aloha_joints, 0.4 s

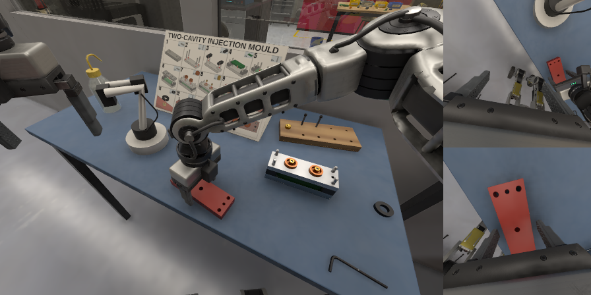R joints 100 7 -111 100 -83 69 40, 361 32 866, 0 0 -100, 77 -64 0, 78. L joints 120 62 -95 118 -67 103 -111, 349 250 1071, 0 0 -100, 20 -98 0, 110. Torso joints 378. Base. Camera 121 -5 1253, 70 -5 -71, -6 -100 0
[2.099, 1.087, -1.654, 2.063, -1.168, 1.793, -1.935, 1.00, 1.747, 0.115, -1.938, 1.753, -1.454, 1.201, 0.702, 0.71, 0.378, 0.000, 0.000, 0.000]

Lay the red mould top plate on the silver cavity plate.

[2.100, 1.087, -1.654, 2.063, -1.168, 1.793, -1.935, 1.00, 1.733, 0.103, -1.951, 1.741, -1.466, 1.195, 0.705, 0.71, 0.378, 0.000, 0.000, 0.000]
